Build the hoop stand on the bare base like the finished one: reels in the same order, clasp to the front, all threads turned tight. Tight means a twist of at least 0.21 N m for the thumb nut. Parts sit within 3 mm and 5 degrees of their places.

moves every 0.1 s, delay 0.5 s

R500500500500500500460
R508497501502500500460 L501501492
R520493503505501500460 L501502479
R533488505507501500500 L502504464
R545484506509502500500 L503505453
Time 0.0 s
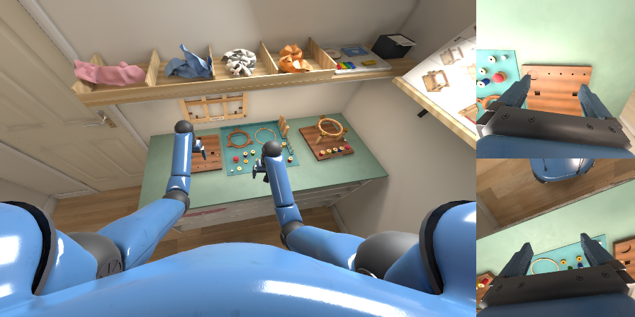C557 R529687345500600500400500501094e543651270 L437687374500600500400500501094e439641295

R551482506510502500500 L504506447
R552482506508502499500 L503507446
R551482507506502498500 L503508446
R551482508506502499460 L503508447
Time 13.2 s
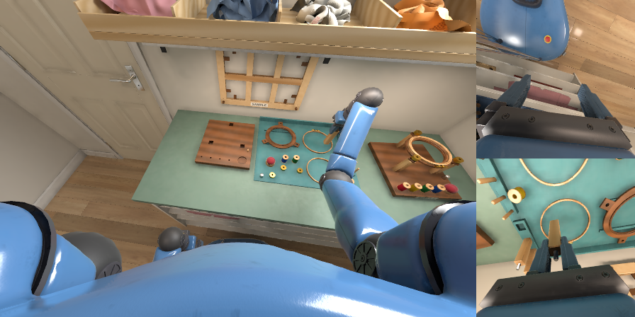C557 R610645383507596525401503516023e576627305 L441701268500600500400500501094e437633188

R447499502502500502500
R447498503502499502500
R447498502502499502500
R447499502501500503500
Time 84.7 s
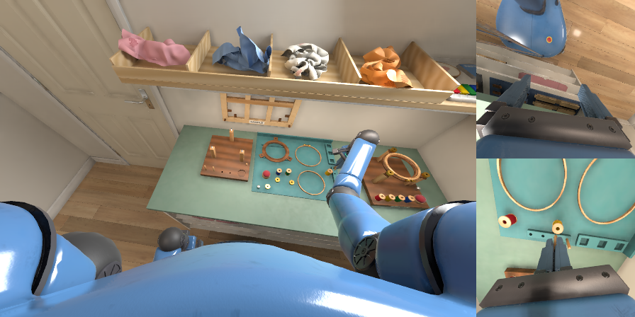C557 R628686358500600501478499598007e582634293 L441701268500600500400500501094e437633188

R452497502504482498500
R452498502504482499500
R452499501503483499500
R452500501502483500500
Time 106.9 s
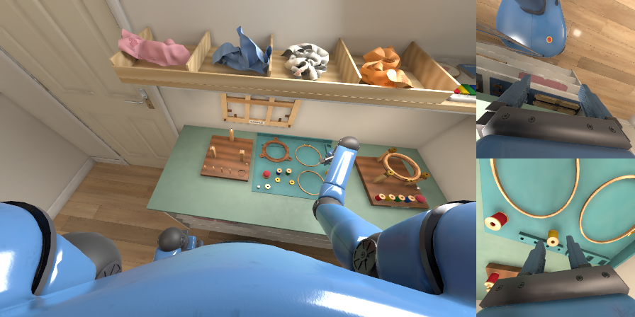C557 R624694360515599507459500591043e573641287 L441701268500600500400500501094e437633188

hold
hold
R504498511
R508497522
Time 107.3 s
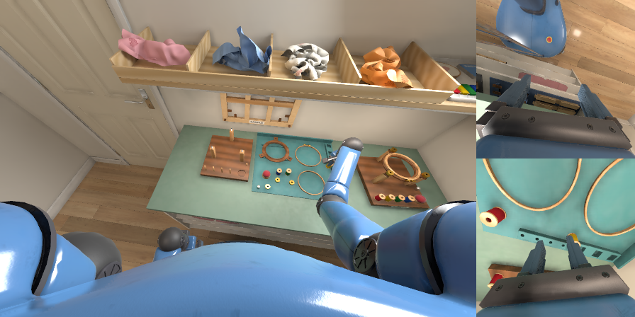C557 R629696359516599506464500593043e576639289 L441701268500600500400500501094e437633188

R510497527
R510500526
R507501518
R504502508
R501501502
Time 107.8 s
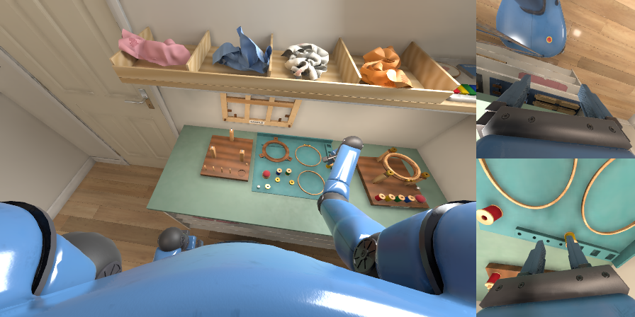C557 R630695363516599507464500593043e577638291 L441701268500600500400500501094e437633189

hold
hold
R500500500
hold
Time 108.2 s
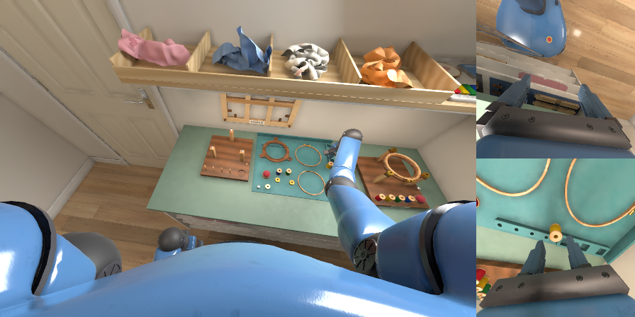C557 R633696372516599506464500593043e582628300 L441701267500600500400500501094e437633188

hold
hold
R500508499
R499516499
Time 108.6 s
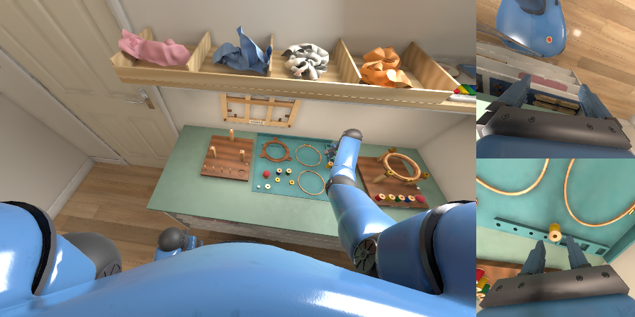C557 R634696372516599506464500593043e582628301 L441701268500600500400500501094e437633188

R499518499
R500517500
R500514500
R500510500
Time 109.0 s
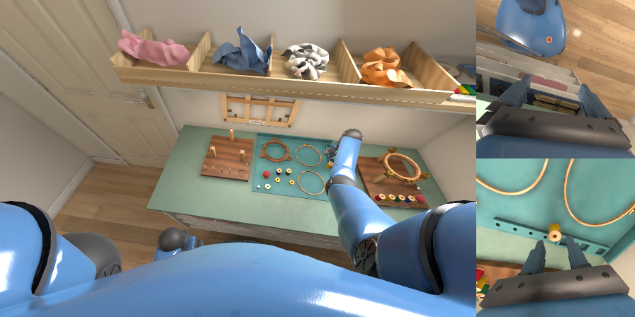C557 R634696372516598507464500593043e582628301 L441701268500600500400500501094e437633188

R500506500
hold
hold
R500499500500500500477
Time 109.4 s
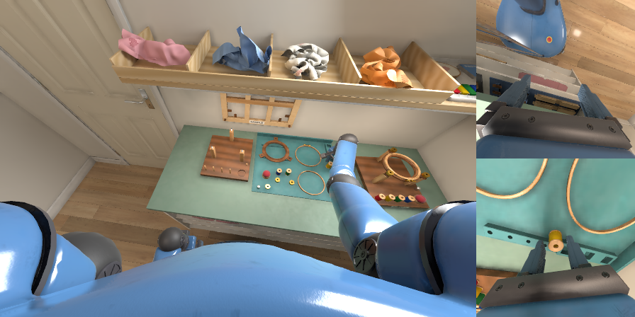C557 R633704372516599506464500593043e583626302 L441701268500600500400500501094e437633188

hold
hold
hold
hold
hold
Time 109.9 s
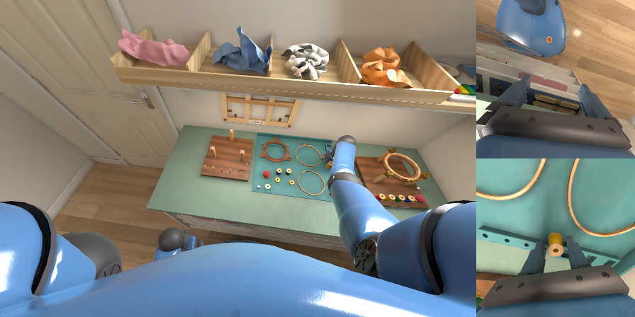C557 R633706372516599507464500593043e584625303 L441701268500600500400500501094e437633188

hold
R500500499500500500491
hold
R500500500
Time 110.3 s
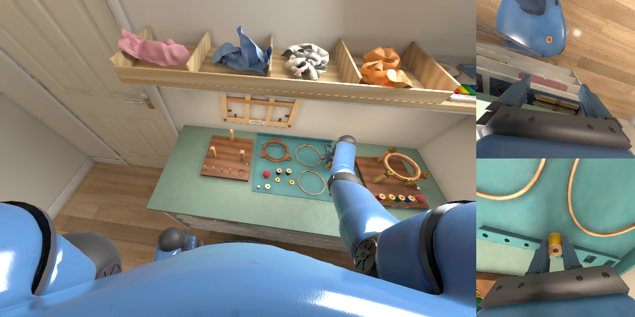C557 R633706372516599506464500593026e584625303 L441701268500600500400500501094e437633188

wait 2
R492492500500498500500
R483484500500495500500
R468483498500490500500
R455484497500486500500
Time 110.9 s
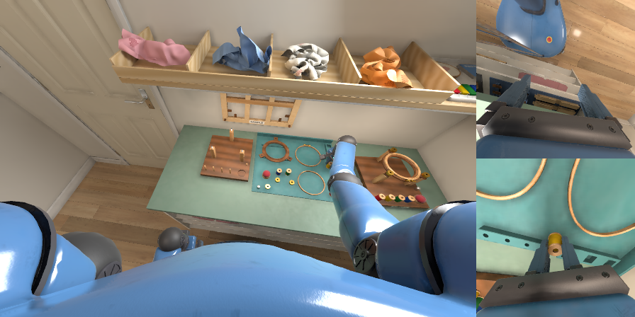C557 R633706372516599507464500593026e584625303 L441701268500600500400500501094e437633188

R449486497500485500500
R448487498500485500500
R448489498499484500500
R449490497499484500500
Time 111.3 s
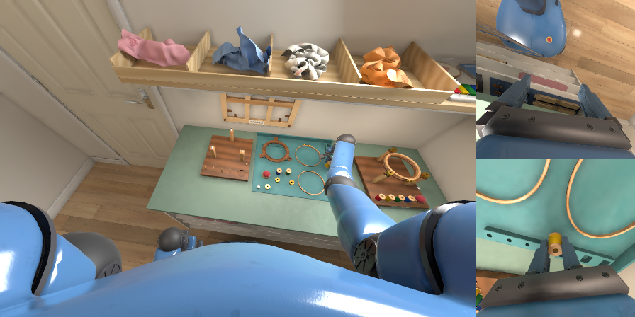C557 R630703372516598507461500592026e580629300 L441701267500600500400500501094e437633188

R448490497500484501500
R448490497500484501500
R448491498500484500500
R448491498500484500500
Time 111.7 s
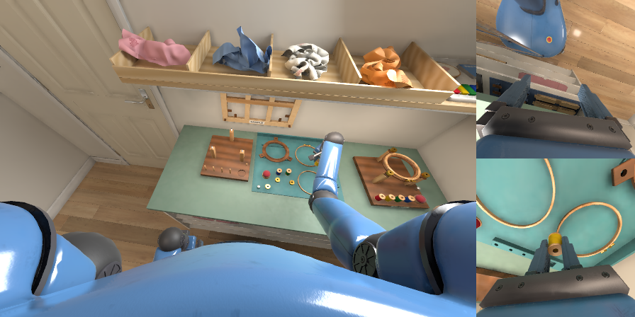C557 R609696371514598511442500581026e568640292 L441701268500600500400500501094e437633188

R448492498500484501500
R448493497499485501500
R448493497499485500500
R448494497500484500500
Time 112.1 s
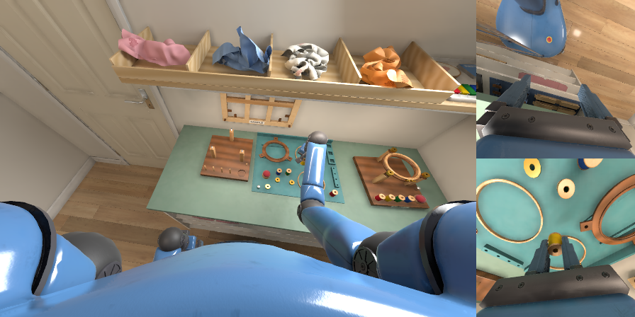C557 R586692370511598514424500564026e559645286 L441701268500600500400500501094e437633188

R448495497500484501500
R447495497500484501500
R448495497500484501500
R448496498500484500500
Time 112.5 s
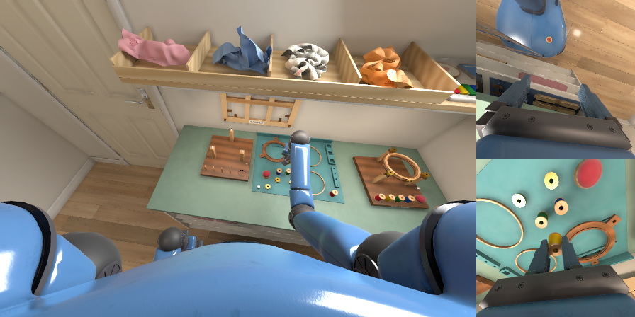C557 R563688370508598516410500544026e551647282 L441701268500600500400500501094e437633188

R448497498500484500500
R447498497500484501500
R447499496500484501500
R448499497500484500500
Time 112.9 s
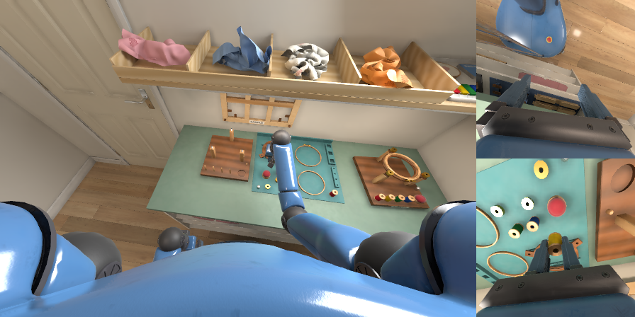C557 R540686368504598517402500521026e545647281 L441701268500600500400500501094e437633188

R448500497500484500500
R448500497500484501500
R448500496500485501500
R448500496500485500500
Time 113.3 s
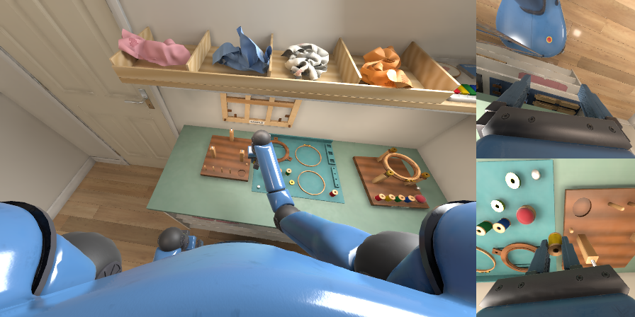C557 R517685367500599517400500497026e538646283 L441701268500600500400500501094e437633188

R449501496500484500500
R452502497500485501500
R459503497500487501500
R467503498500490500500
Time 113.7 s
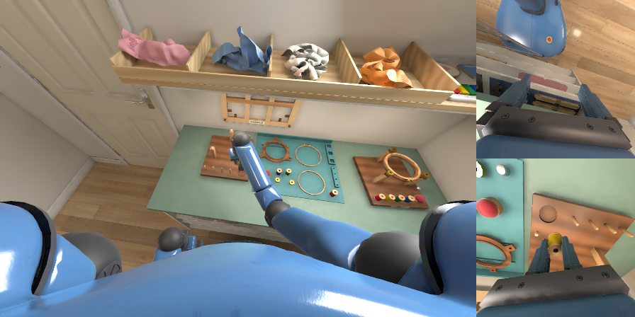C557 R493685366496599517404500472026e529643286 L441701268500600500400500501094e437633188

R479503499500494500500
R489503499500497501500
hold
R500500500
